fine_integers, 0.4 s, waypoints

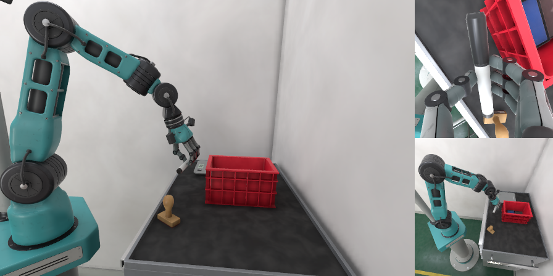R 416 -159 128, 33 -9 -94, 35 -91 21, 12, tips 0 -14 122, 19 12 123, 0 13 123, -19 13 123. Camera 25 -715 350, 63 75 -21, 77 -64 2
41613,-15896,12756,28919,5729,4629,1196,0,-1418,12154,1935,1223,12283,0,1258,12267,-1935,1331,12269

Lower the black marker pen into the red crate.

46675,-19417,17177,29693,-1135,6940,0,0,-102,11602,1935,555,12021,0,589,12006,-1935,663,12013
